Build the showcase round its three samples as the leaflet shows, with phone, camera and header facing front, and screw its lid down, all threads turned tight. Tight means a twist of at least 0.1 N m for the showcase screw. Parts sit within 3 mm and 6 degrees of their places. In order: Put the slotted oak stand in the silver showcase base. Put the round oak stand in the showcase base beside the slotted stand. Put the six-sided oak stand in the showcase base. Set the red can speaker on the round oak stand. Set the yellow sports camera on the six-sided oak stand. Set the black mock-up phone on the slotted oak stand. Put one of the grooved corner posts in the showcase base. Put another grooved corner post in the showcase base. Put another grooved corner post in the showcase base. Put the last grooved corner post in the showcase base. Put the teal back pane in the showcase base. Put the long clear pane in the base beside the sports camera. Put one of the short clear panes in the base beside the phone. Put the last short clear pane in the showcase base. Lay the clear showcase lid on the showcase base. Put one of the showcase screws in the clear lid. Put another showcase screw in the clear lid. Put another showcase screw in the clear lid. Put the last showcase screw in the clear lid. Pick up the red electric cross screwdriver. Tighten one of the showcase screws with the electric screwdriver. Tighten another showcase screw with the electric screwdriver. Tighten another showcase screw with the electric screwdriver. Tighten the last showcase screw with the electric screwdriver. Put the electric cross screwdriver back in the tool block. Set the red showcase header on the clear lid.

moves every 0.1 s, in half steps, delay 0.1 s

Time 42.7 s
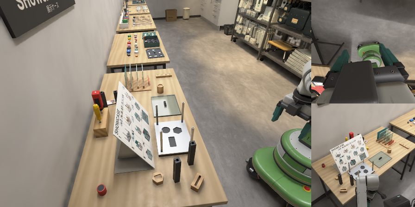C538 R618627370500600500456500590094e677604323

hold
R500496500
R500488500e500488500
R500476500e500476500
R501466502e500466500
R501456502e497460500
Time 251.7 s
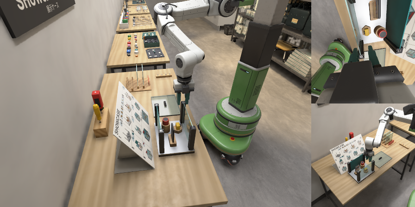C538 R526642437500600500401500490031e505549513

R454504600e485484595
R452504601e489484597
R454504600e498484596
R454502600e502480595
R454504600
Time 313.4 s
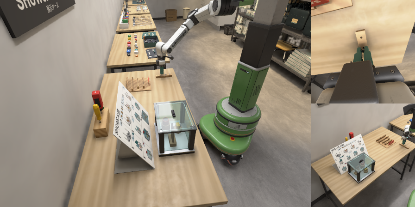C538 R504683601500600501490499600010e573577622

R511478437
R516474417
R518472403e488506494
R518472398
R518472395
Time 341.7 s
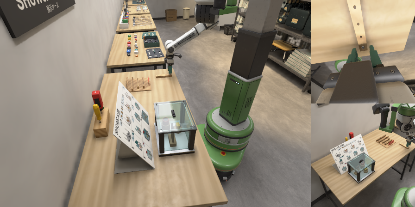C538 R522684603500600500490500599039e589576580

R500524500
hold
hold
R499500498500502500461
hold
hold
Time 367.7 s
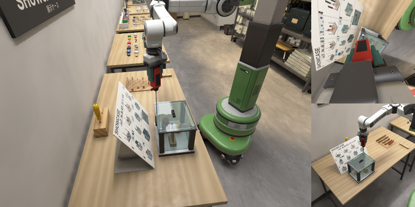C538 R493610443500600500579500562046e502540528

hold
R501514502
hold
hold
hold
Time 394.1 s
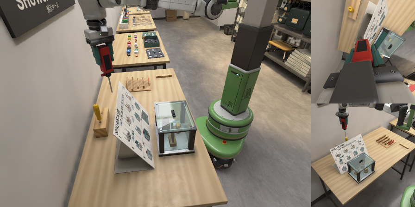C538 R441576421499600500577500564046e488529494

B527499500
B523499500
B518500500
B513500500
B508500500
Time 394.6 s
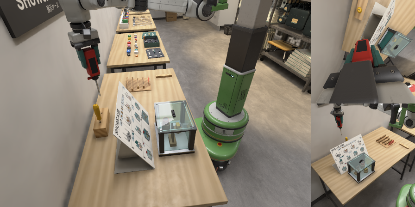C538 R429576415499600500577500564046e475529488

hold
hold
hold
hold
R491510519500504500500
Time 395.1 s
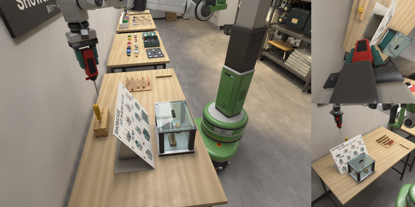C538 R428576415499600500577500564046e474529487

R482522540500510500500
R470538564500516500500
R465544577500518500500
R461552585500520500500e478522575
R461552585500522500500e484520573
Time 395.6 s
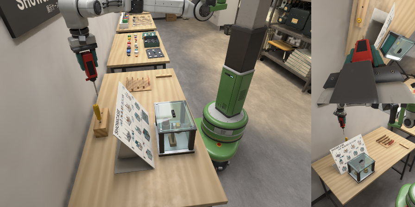C538 R422585429499600500584501554046e469533499

R461556585500522500500e487524567
R462558584500522500500
R465566577500522500500
R469576567500522500500
R476588555502524499500e500546530
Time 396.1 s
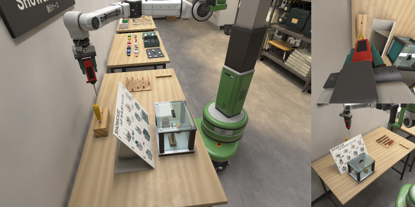C538 R412602451499600500593501536046e466541517

R480594544500524500500e499546518
R487594529501522502500e501552509
R491590519501520502500e504550502
R497572510500514500500e502540496
R498542501500508500500e505524496
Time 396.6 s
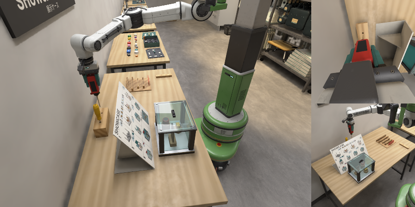C538 R408628459500600501599500517046e466555521

R500522500500506500500e503512493
R502510499
hold
hold
hold
hold
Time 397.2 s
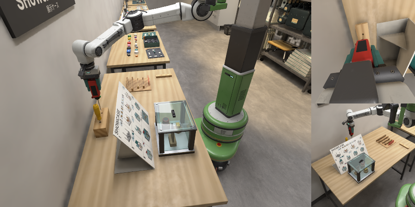C538 R408632460500600501599500513046e467558520

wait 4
R500500500
R501506502
R501508502
R500508503
R498508501
R500510500
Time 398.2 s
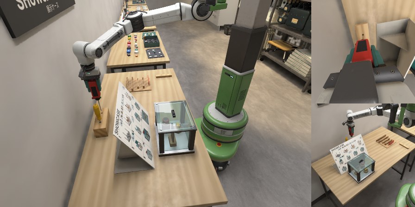C538 R408634460500600501599500513046e467559520

R502508499
R503508500
R501508502
R500508500
R500508500
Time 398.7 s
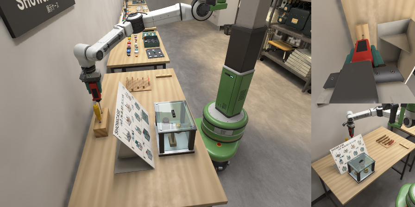C538 R408637460500600501599500513046e467561519

R502508499
R500506500
hold
hold
R501496502
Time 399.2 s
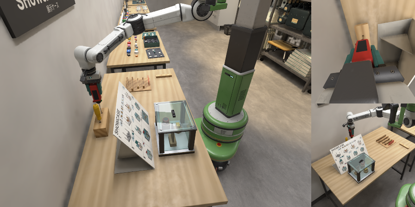C538 R407640460500600501599500513046e467563519

hold
hold
R500514500
R500530500
R500544500
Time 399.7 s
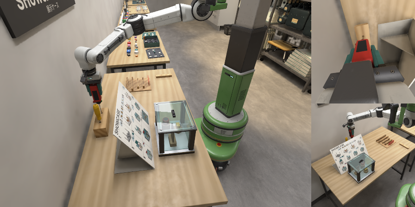C538 R408642460500600501599500513046e467563518

R500544500e506522488
R500536500e506516491
R500526500e504510492
R502518499
R500512500
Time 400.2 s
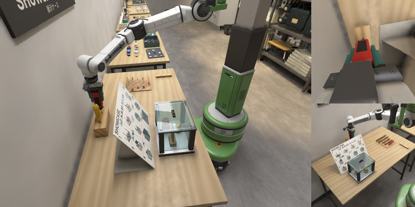C538 R407652460500600501599500513046e469569515

R500504500
hold
hold
R501498502498500501513
hold
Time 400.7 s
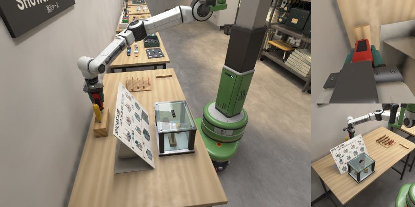C538 R407653460500600501599500513046e469570514

hold
R500498500
hold
hold
hold
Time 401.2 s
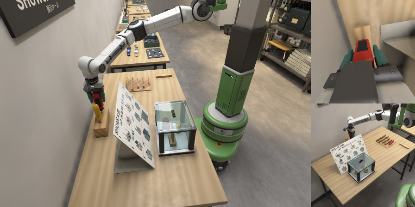C538 R407653460499600500599501513059e469570515

hold
R500474500
R500446500
R500418500
R502406499502498499500e490442520
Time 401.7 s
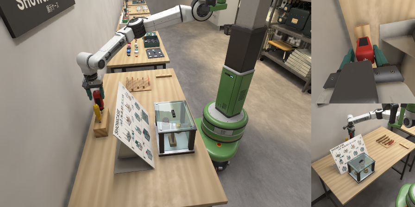C538 R407646460499600500599501513059e468567517

R500408500502488499500
R501422502500478500473
R504438505500468500500
R507448513500462500500
R516472523500462497500
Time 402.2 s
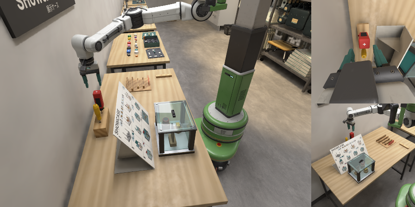C538 R408625460499600501595501531053e466555523

R523492538500462497500e504488554
R530510548500460500500e505494565
R533518555500460500500
R534522557499462498500
R536522556499462498500
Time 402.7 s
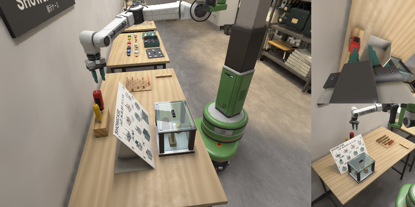C538 R415625472499600500578501563032e467553537

R536522556502460499500
R534520557502460499500e519502560
R534520557500462500500e520502558
R534520557500462500500e522502558
R536522556500462497500e525502558
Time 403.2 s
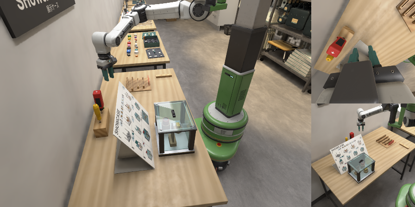C538 R424631487499600500550500587032e472555554

R536522556500462497500
R534520557500460500500
R534520557500460500500
R536522556502462499500
R534522554502462499500e530496545
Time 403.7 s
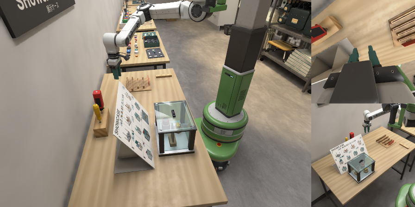C538 R433637502499600500516500599032e480556569

R533520555499460498500e534496547
R534520557499460498500e533492545
R534522557500462500500e535496544
R534520557500462500500
R534520557502462499500
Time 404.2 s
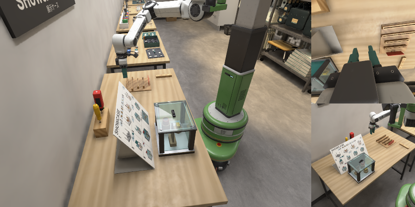C538 R442643517500600500480500598032e489555581

R536522556502460499500
R533520555500460500500
R534520557500462500500
R534520557500462500500e535484531
R536520556500460500500e538484532
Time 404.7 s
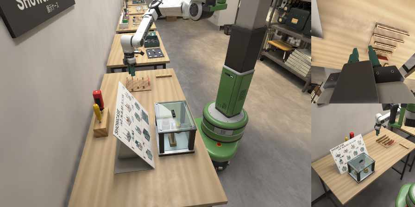C538 R451649532500600500446500584032e499555592

R534520557500460500500
R536522556500462497500
R534520557502462499500
R533520555500460500500
R534520554500460500500
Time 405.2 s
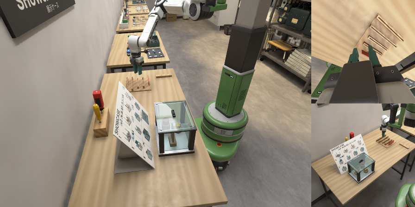C538 R461654547500600501420500560032e509551600

R536522556500462500500
R534522557500462500500e548502525
R534520557500460500500e552514524
R534520554500460500500e563524526
R534522554500460500500e566530523
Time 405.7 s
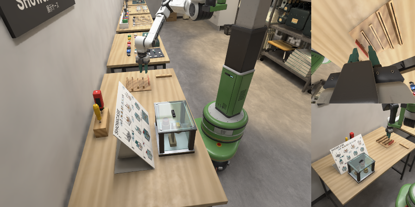C538 R470660561500600500404500527032e521551606

R531528549500462500500e556534516
R525532541502462499500e547538510
R514534527502466499500e535544504
R507534513500474500500e524544500
R504522505500484500500e518538497
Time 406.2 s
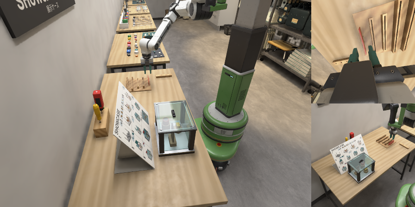C538 R476668572500600501400500494032e535560610

R501510502e516528498
hold
R500500500
hold
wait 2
R500518500
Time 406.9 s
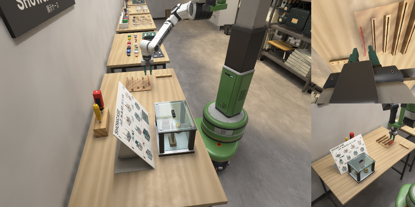C538 R476670572500600501401500489032e538566610

R499536498
R499546496
R499546498498502501500
R500542497e511546487
R500532500e521550488
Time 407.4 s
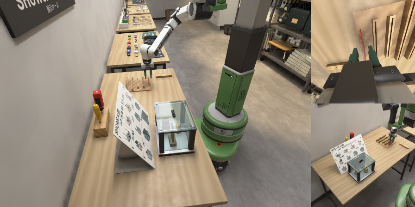C538 R476679572500600500401500490032e538573608

R500518500e516534491
hold
hold
R500500500500500500468
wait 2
R500498500
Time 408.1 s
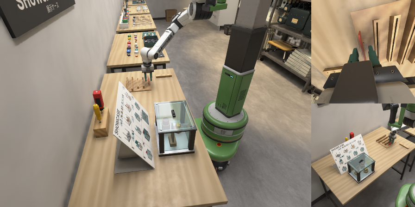C538 R476684572500600500400500490032e540580606

hold
hold
hold
hold
hold
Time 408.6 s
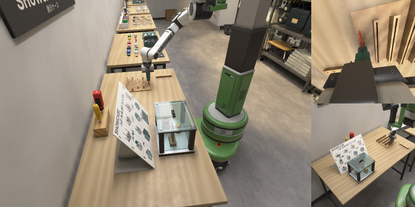C538 R476684572500600500401500490003e540580606

hold
R500474500
R500446500
R500418500
R501402494
R496402478
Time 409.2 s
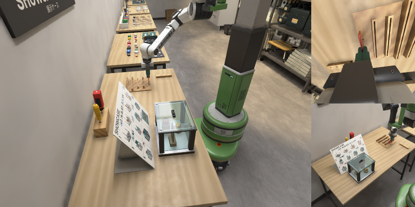C538 R476674572500600500401500490003e541573608

R493418456
R486444426
R480464404
R477476390
R476480389
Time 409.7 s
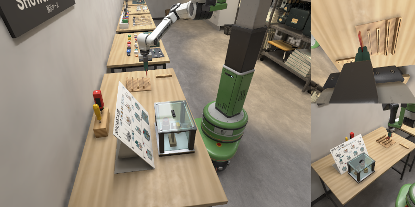C538 R473655557500600500401500490003e534565609

R477482390
R477480390
R479480389
R479480389
R479480389
